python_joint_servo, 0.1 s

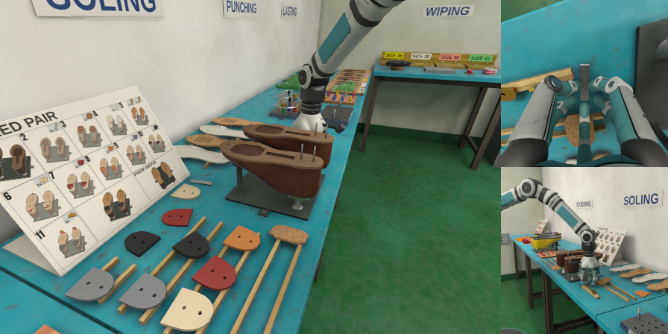R joints 46 62 72 0 46 -68, 511 -471 815, 0 0 -100, 93 37 0, 30, tips 0 -23 146, 22 -7 147, 13 19 146, -13 19 146, -22 -7 147. Torso joints 719. Base. Camera 356 332 1209, 36 -80 -48, -92 -40 -1
arm.servo_j([0.808, 1.080, 1.248, 0.004, 0.809, -1.185])
arm.gripper.move(0.030)
arm.move_thumb(0.000, -0.023, 0.146)
arm.move_index(0.022, -0.007, 0.147)
arm.move_middle(0.013, 0.019, 0.146)
arm.move_ring(-0.013, 0.019, 0.146)
arm.move_little(-0.022, -0.007, 0.147)
torso.move(0.719)
base.move(0.000, 0.000, 0.000)

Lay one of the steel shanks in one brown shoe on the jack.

arm.gripper.move(0.020)
arm.move_thumb(0.000, -0.018, 0.146)
arm.move_index(0.017, -0.006, 0.147)
arm.move_middle(0.011, 0.015, 0.146)
arm.move_ring(-0.010, 0.015, 0.146)
arm.move_little(-0.017, -0.006, 0.147)
